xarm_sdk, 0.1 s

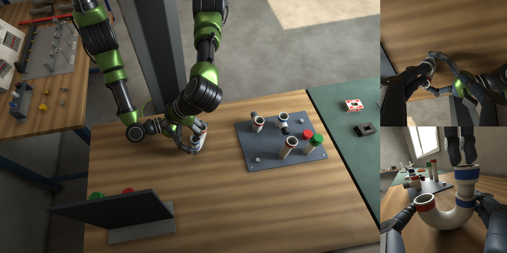R 519 -30 51, 69 72 -11, 72 -69 -3, 97, tips 0 -54 145, 12 60 146, -12 59 146. L 527 -87 131, 0 1 -100, -51 -86 0, 62, tips 0 39 145, 12 -40 147, -12 -40 147. Base. Camera 890 -160 810, -48 13 -87, 38 92 -7
right.set_servo_cartesian([518.9, -30.4, 50.7, -165.9, -83.7, 31.9])
right.set_gripper_position(651)
right.move_thumb(0.0, -54.4, 144.6)
right.move_index(11.5, 59.8, 145.7)
right.move_middle(-11.5, 58.8, 146.2)
left.set_servo_cartesian([526.7, -86.9, 130.8, -179.9, 0.3, -30.8])
left.set_gripper_position(415)
left.move_thumb(0.0, 39.0, 145.1)
left.move_index(11.5, -39.5, 147.3)
left.move_middle(-11.5, -39.7, 147.4)
base.move(0.0, 0.0, 0.0)

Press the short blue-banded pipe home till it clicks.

right.set_servo_cartesian([518.7, -30.9, 49.6, -174.0, -83.8, 39.9])
right.set_gripper_position(551)
right.move_thumb(0.0, -14.0, 140.0)
right.move_index(11.5, 21.7, 144.2)
right.move_middle(-11.5, 22.8, 144.7)
left.set_servo_cartesian([526.5, -47.0, 144.8, -180.5, -5.4, -28.3])
left.set_gripper_position(351)
left.move_thumb(0.0, 34.0, 145.1)
left.move_index(11.5, -34.5, 146.3)
left.move_middle(-11.5, -34.7, 146.4)
base.move(0.1, 0.0, 0.0)
